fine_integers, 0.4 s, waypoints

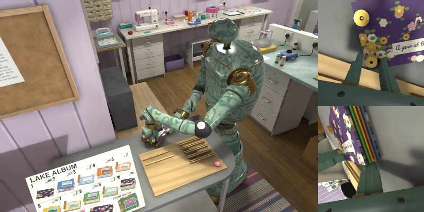R 423 134 20, 69 48 -54, -44 -31 -84, 0. L 544 210 44, -1 -1 -100, -92 -38 1, 29. Base. Camera 566 1094 936, -7 -81 -59, -99 13 -7
42284,13351,2008,-19500,10122,-5590,0,54371,20969,4354,26059,-17398,-23,2885,0,0,0

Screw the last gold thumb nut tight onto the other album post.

42290,13346,2010,-19494,10125,-5581,0,54405,20973,4325,30457,-7512,-27,2885,6,-6,5
